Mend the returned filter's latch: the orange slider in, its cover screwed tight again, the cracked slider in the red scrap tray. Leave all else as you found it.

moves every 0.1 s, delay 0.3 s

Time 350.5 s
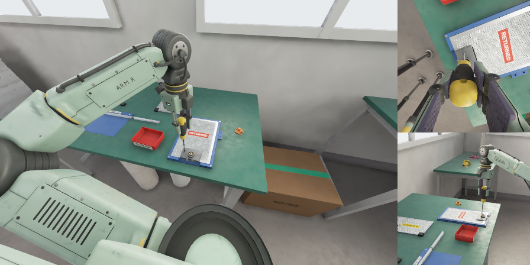C546 R484584335500600500573500568031e422548274 E513547

R501504500500478500500e502490494
R502503500500455500500e504482490
R502503500500446500500
R502503501500443500500e503489496
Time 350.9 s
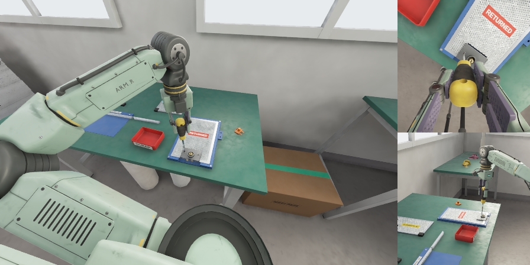C546 R483585335500600500591500542031e422547273 E513547

R502503502500443500500e501497501
R502503502499442500500e502498503
R501503502500442500500e501501503
R501503502500443500500e499504503
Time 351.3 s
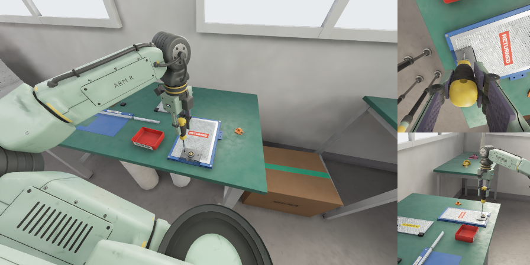C546 R484585336500600501534499594031e424542271 E513547

R500503502500444500500e500501502
R500503502500443500500e500501501
R499503502500442499500e499504502
R499503502500442499500e501499500
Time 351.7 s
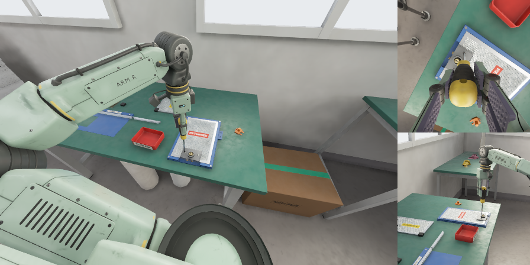C546 R484585337500600500451499587031e424542272 E513547

R499503502500442499500e500500500
R498503501500443500500e499504501
R498503501500443499500e499503500
R498503500500442499500e499502499
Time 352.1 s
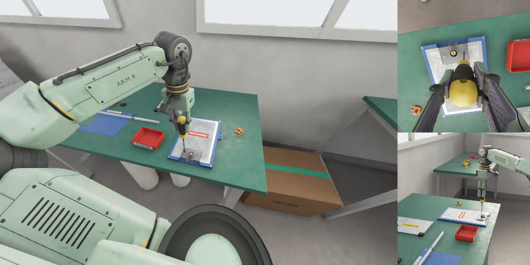C546 R484585337499600500402499519031e424541272 E513547

R498503500500442500500e499500498
R498503499500442500500e499500497
R498503499500442499500e498503498
R498503499500442499500e498505499
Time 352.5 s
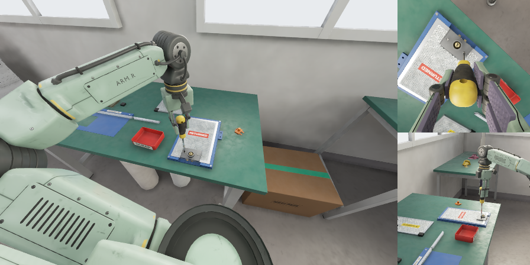C546 R483585337499600500421500439031e424542271 E513547

R499503498500443500500e500499497
R499503498500446500500e500496495
R499503499500466500500
hold
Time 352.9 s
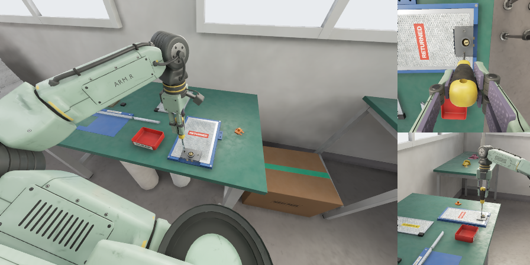C546 R482585337500600500484500401031e424542271 E513547

hold
hold
R500499500500499500500e499505503
R500496500500503500500e498509506
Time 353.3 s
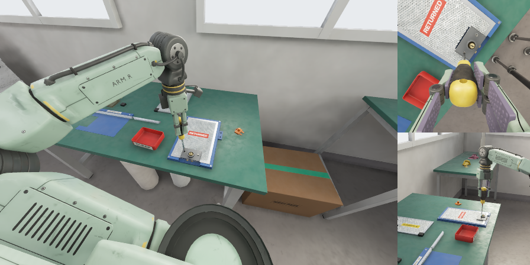C546 R482585336500600500534500406031e424541269 E513547

R501496501500523500500e497515511
R501498502500545500500e496521515
R501500502500555500500e498516512
R502500502500556500500e501503505
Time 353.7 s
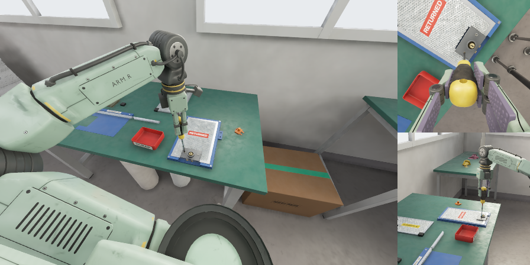C546 R482584336500600500532500405031e423543270 E513547

R502499501500555501500e502494500
R502499501500556500500e501500503
R502500501500557500500e501501503
R502501500500556500500e501497500
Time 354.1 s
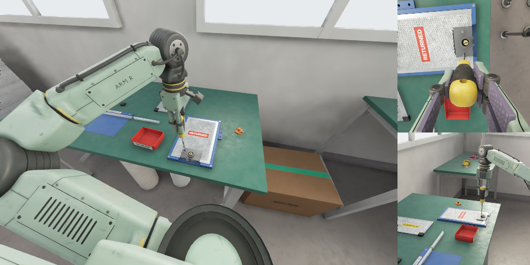C546 R483584337500600500450500414031e423547274 E513547

R503500499500556500500e500501502
R502499499500557500500e500500501
R502500499500556500500e501497499
R502500498500557500500e500501500
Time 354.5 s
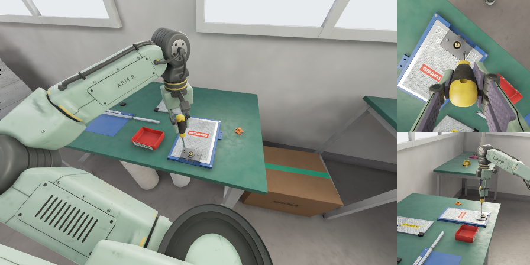C546 R483584337500600500402500482031e423548275 E513547

R501500498500557500500e500502501
R500500498500557500500e499501499
R500500498500556500500e499501499
R500500498500557500500e500497497
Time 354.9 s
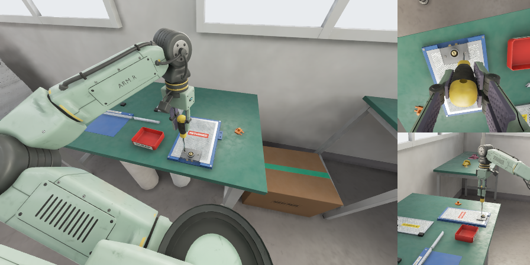C546 R484584337500600500422500563031e423548275 E513547

R499500498500557500500e500497496
R499499498500557500500e499501498
R499499499500557500500e499500498
R498500499500557500500e499502499
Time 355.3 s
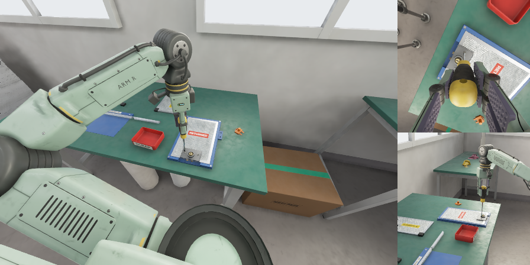C546 R484584336500600500496500600031e423548274 E513547

R498500499500556500500e498504499
R498500500500552500500e499498496
R499503500500532500500e500495495
R499506500500508500500
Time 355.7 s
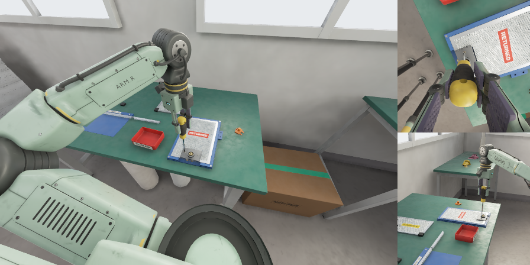C546 R484584335500600500573500568031e422549274 E513547

R501505500500478500500
R502503500500455500500
R502503501500444500500e504485493
R502503501500444500500e502492497
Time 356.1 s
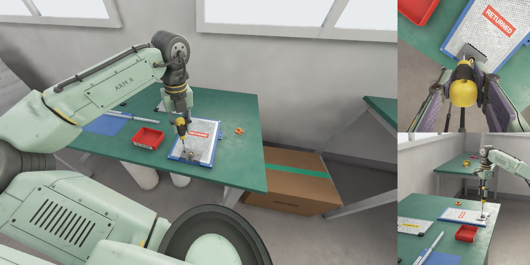C546 R483585335500600500591500541031e423546272 E513547

R502503501500443500500e500500501
R502503502500442500500e500503503
R501503502500442500500e501501503
R500503502500442500500e500501502
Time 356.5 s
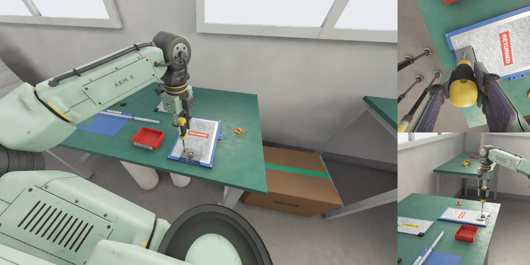C546 R484585336500600500534500594031e424542271 E513547

R500503502500442500500e500500501
R500503502500443500500e501498500
R499503502500442500500e500501501
R498503502500443499500e499504502
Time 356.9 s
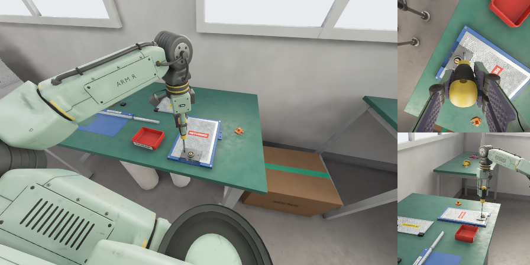C546 R484585337500600501450499587031e424542272 E513547

R498503502500443499500e499502501
R498503501500442500500e499502501
R498503501500443500500e499505502
R498503500500443499500e500500498
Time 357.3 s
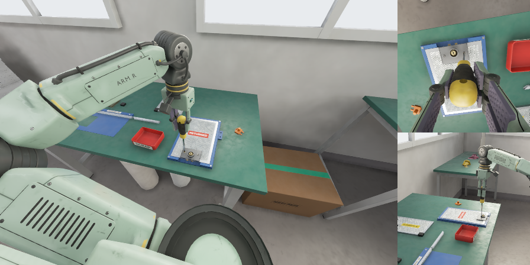C546 R484585337500600500402500519031e424542272 E513547

R498503500500443500500e499500498
R498503499500442500500e498503499
R498503499500443500500e499499496
R499503498500443499500e500500497
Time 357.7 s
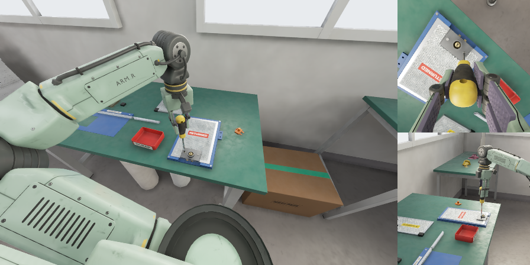C546 R483585338500600500421500438031e424542271 E513547

R499503498500442500500e499500496
R499503498500447500500e499501498
R499503499500467500500
R500503500500487500500
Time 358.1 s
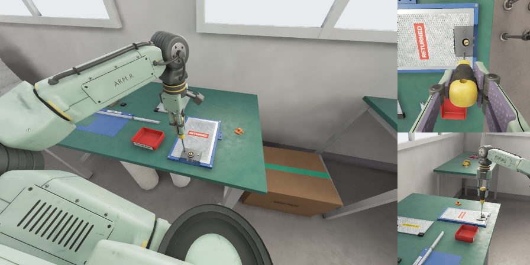C546 R482585337500600500495500400031e424541270 E513547

hold
hold
R500499500
R499496500500503500500
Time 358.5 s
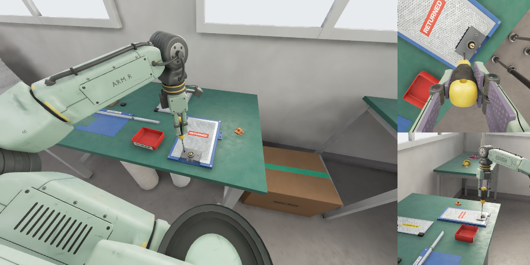C546 R482585336500600500534500406031e424541270 E513547

R500496501500523500500
R501498502500545500500
R501500503500555500500e497520514
R501500502500557500500e500508508
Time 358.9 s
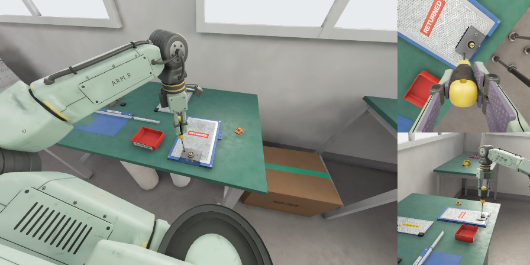C546 R482584337500600500521500402031e423543271 E513547

R502499501500556500500e502498503
R503500501500557500500e501500503
R503500501500557500500e501501503
R503500500500557500500e502495500
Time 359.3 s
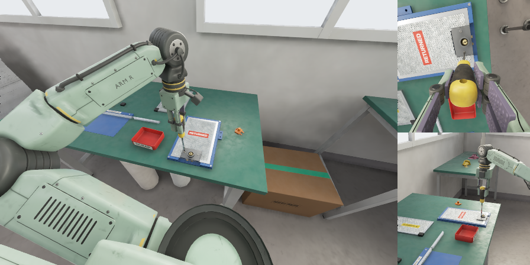C546 R482584337500600500441500419031e423548275 E513547

R502500499500556500500e501500502
R502500499500556500500e500502502
R502500499500556500500e501497499
R502499498500556500500e500501501
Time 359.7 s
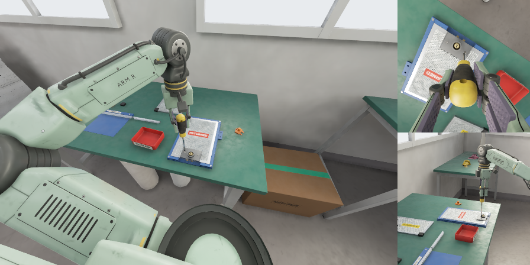C546 R484584338500600500400500492031e423548276 E513547

R501499497500557500500e499502500
R501500498500557500500e500498498
R500500498500557500500e499500498
R500500498500557500500e499500498
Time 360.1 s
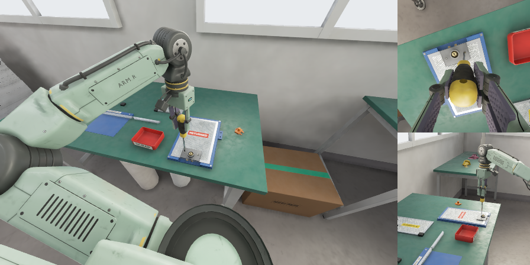C546 R484584337500600500429500570031e423548276 E513547

R499500498500557500500e499497496
R499500498500557500500e499499497
R498500498501556500500e499502498
R498500499500557500500e499499496
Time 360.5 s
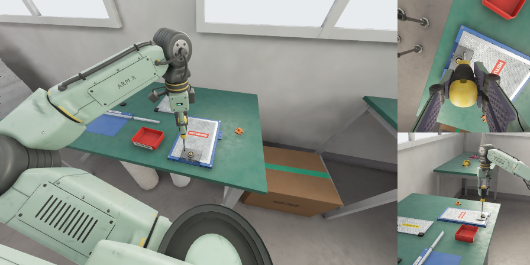C546 R484584336500600500507500600031e423548275 E513547

R498499499500557500500e499502499
R498500499500552500500e499501498
R498504500500533500500e499501498
R499506500500508500500e499500498
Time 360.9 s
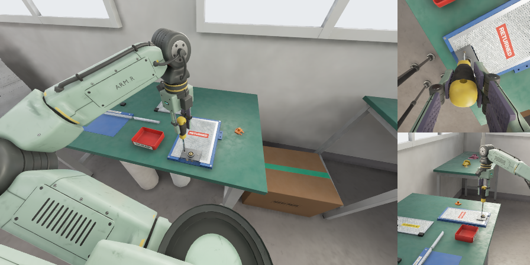C546 R484584335500600500580500561031e422548274 E513547

R501505500500478500500e502490494
R502503500500455500500e504484492
R503503501500445500500
R502503502500444500500e503491498
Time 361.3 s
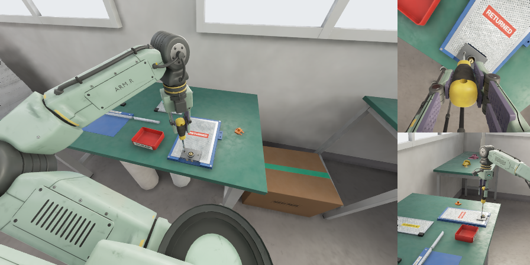C546 R483585335500600500591500541031e422548273 E513547

R502503502500443500500e500502503
R502503502500443500500e500502503
R501503502500442500500e501500502
R501503502500442500500e500503504
